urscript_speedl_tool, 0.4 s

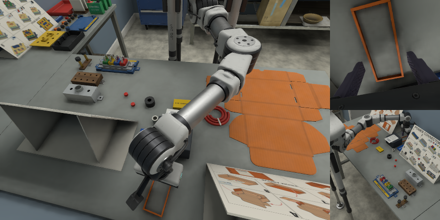R -44 496 112, 0 100 1, -94 0 33, 76. Base. Camera 524, -6 81 59, 100 7 0

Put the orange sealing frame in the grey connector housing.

speedl(in_tool([0.003, 0.000, 0.030, 0.00, 0.00, 0.00]), a=5)
rq_move(80)
set_base([0.000, 0.000, 0.000])
